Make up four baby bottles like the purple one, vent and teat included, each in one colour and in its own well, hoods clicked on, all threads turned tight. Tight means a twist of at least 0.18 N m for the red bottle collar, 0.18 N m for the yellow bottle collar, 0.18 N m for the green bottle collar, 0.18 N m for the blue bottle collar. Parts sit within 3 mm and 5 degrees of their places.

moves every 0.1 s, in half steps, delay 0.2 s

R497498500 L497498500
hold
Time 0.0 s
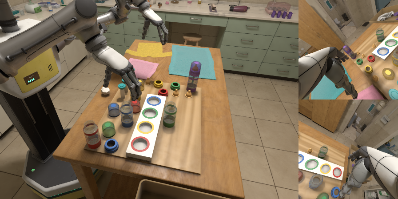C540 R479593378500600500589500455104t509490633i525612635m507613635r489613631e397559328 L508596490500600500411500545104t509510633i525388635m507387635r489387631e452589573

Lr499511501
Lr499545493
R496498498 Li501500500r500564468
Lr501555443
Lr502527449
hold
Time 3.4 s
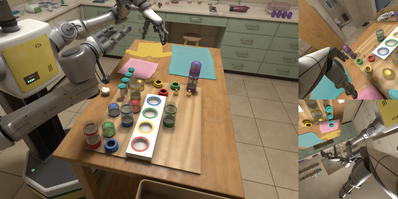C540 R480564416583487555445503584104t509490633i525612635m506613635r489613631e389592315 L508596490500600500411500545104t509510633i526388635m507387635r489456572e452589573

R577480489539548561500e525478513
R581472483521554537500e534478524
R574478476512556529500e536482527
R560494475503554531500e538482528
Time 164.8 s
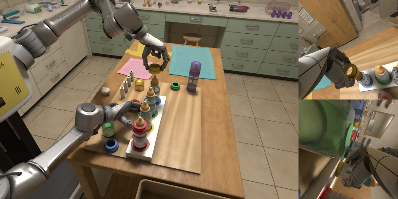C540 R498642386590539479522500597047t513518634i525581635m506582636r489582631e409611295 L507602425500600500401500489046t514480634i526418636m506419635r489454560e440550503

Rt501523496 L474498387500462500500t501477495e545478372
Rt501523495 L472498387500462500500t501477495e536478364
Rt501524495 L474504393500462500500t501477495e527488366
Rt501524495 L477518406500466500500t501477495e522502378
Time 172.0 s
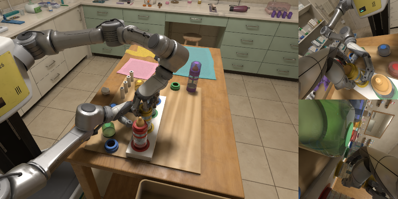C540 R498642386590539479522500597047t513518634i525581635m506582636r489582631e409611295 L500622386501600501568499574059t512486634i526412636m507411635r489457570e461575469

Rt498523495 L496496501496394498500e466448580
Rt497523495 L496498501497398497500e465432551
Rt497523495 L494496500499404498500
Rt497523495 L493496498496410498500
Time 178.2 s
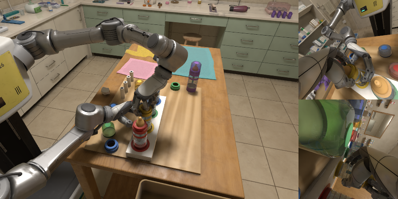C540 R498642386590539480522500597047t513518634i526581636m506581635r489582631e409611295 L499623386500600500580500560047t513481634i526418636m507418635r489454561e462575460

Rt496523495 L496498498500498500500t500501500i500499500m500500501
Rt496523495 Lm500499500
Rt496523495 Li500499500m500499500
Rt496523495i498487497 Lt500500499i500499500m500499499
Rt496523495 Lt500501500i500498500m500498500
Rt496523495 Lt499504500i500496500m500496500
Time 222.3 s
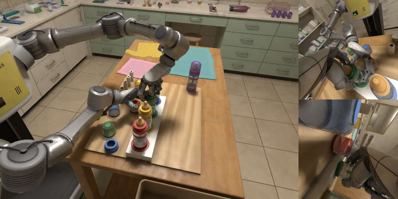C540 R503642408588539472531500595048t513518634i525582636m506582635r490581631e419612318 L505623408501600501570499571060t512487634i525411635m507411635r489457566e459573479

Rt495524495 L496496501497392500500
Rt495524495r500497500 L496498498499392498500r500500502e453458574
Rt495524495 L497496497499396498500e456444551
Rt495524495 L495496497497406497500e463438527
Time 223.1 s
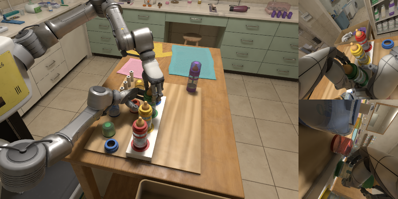C540 R503642408588539472531500595048t513518634i525582636m506582635r490581631e419612318 L505623409500600501438499579058t513486634i525412636m507412636r489457571e443554502

Rt495524495 L497498497499404498500
Rt495524495 L497498497499396498500e526486438
Rt495524495 L497498497502392499500
Rt495524495 L497496497502392499500
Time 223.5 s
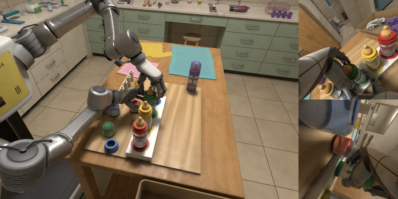C540 R503642408588539472531500595048t513518634i525582636m506582635r490581631e419612318 L505623409499600499401500511058t513486634i525412636m507412636r489457571e445551495

Rt495524495 L497498497502392499500e531482395
Rt495524495 L499498498503392500500
Rt495524495 L496496498503392500500
Rt495524495 L495496497503392500500e520502391
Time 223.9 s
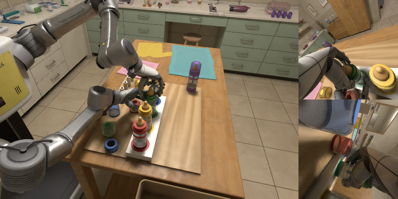C540 R503642408588539472531500595048t513518634i525582636m506582635r490581631e419612318 L505623409500600498423499436058t512487634i525412636m507412636r489457571e451547476

Rt495524495 L496498498504392502500e509494387
Rt495524495r500497500 L496498498504410502500e497484395
Rt495524495 L495496497503450500500
Rt495524495m501492498
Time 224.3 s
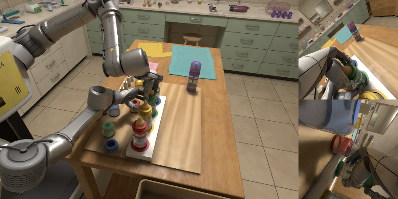C540 R503642408588539472531500595048t513518634i525582636m506582635r490581631e419612319 L505623408500600499481499402058t513486634i525412636m507412636r489457571e453545455

Rt495524495r500496499
Rt495524495
Rt497532492i498483497m500489497r500495499 Lt500497500i500503500m500503500
Rt499542487i498478495m499486496r500494499 L497498497t501495500i500505500m500506500
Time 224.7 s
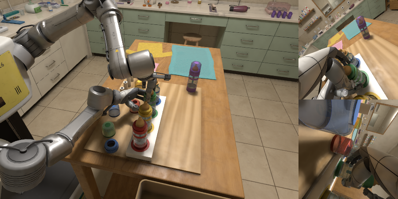C540 R503642408588539472531500595048t513518634i525582636m507582635r490581631e419612319 L504623409500600500484500401058t513486634i525412636m507412636r489457571e452545453

Rt499542486i498477494 L499498498500502500500
Rt499543486i498476494m499485496 Lt500500499i500505500m500506500
Rt499543486 L497498500500502500500t500501500i500506500m500501500
Rt499543486 Li500506500
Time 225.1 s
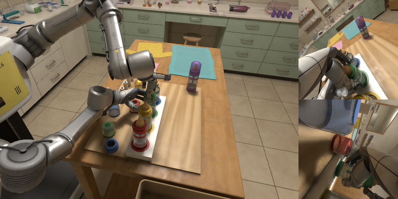C540 R503642408588539472531500595047t513519634i525581635m507581635r490581631e419612318 L505623408500600500483500401051t513484634i525417636m507417636r489457571e452545453

Rt499543485r500494499 L496496498500516500500t500495500i500502499m500503499
Rt499543485 L497498500500552500500t502478497i499509498m499511497r500499498
Rt499543485 L497498500499582498500t503463491i499517496m499518494r500500497e491488557
Rt499543486m500485495r500493499 L497496500499592498500t504457487i498521495m499521493r500500497
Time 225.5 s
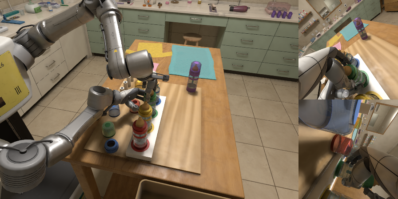C540 R503642408588539472531500595047t513519634i525581635m506581635r489581632e419612318 L505623408500600500459500409048t513483634i525419635m507419635r489456570e452544456

Rt499543486 L497498500499594498500t504458487r500500497
Rt499543486 L497498500500594500500t504457486i497523494m500522492r500500497e489508589
Rt499543486 L497498500500588500500t504457486r500500497
Rt499543486 L497498500499568498500t504457486i498523494r500500497
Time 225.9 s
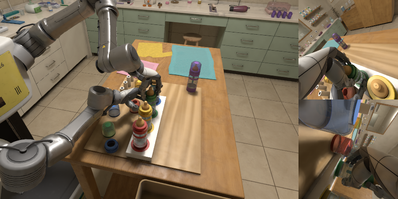C540 R503642408588539472531500595047t513519634i525581635m507581635r489581632e419612319 L505623408500600500414500449046t513482634i525420635m507420635r489456567e449543474

Rt499543486 L497498500499552498500t504457485r500499497e491512550
Rt499543486 L497498500499546498500t504457485r500499497
Rt499543486 L497498500498544501500t504457486r500499497
Rt499543486 L497498500498544501500t504457486
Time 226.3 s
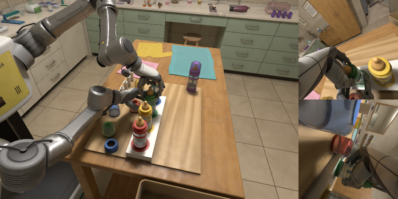C540 R503642408588539472531500595047t513519634i525581635m507581635r489581632e419612318 L504623408501600501400501490046t513482634i526420635m508420635r489456563e447545486

Rt499543486 L498498501500544500500t504457486r500499498
Rt499543486 L498498501500544500500t504457486e491510529
Rt499543486 L497498500498544501500t504457486r500498499
Rt499543486 L497498500498544501500t504457486m498522493
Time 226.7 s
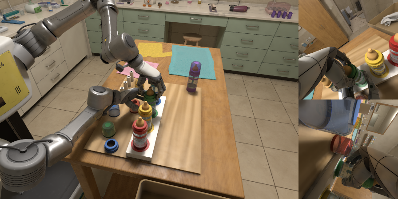C540 R503642409588539472531500595047t513519634i525581635m507581635r489581632e419612318 L504623408501600501403500523046t513482634i527420635m508420635r489455561e444547493

Rt499543486 L498498501498544501500t504457486
Rt499543486 L498498501500544500500t504457486
Rt499543486 L498498501500544500500t504457486e495498507
Rt499543486 L498498501500544500500t504457486
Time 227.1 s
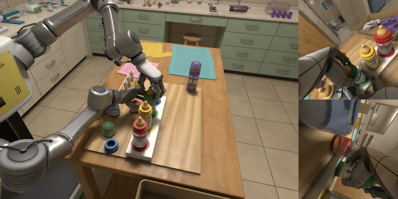C540 R503642409588539472531500595047t513519634i525581635m507581635r489581632e419612318 L504623408501600500415500553046t513482634i526420635m507420635r489453560e442549499

Rt499543486 L498498501498544501500t504457486
Rt499543486 L498498501498544501500t504457486
Rt499543486 L498498501501542502500t504457486
Rt499543486 L500498500501542502500t504457486
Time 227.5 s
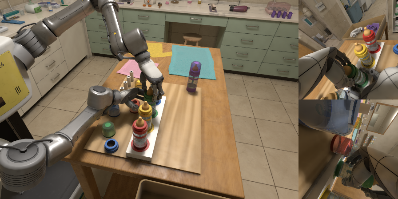C540 R503642409587539471531500595047t513519634i526581635m507581635r489581632e419612319 L504623408501600499437501578046t513482634i526420635m506420635r489453560e441549500

Rt499543486 L500498500501540502500t504457486
Rt499543486 L498498501500530500500t504457486
Rt499543486 L497498500500520500500t504457486
Rt499543486 L497498500501514502500t504457486
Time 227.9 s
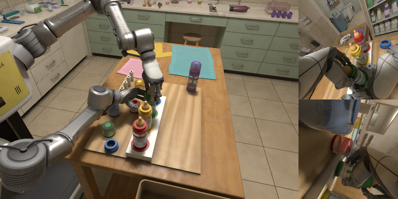C540 R503642409587539471531501595047t513519634i526581635m507581635r489581632e419612319 L505623408501600499460501592046t513482634i526420635m506420635r489453560e443552500

Rt499543486 L497498500501514502500t504457486
Rt499543486 L497498500500516500500t504457486
Rt499543486 L498498501500520500500t504457486
Rt499543486 L498498501501530502500t504457486e518522484
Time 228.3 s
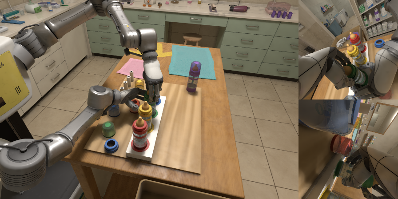C540 R503642409587539471531501595047t513519634i526582635m507581635r489581632e419612319 L504623408501600499471501596046t513482634i526420635m506420635r489453560e444554500

Rt499543486 L497498500501536502500t504457486
Rt499543486 L499498498501528502500t504457486
Rt499543486 L498498501501518502500t504457486
Rt499543486 L498498501501516502500t504457486i497523494
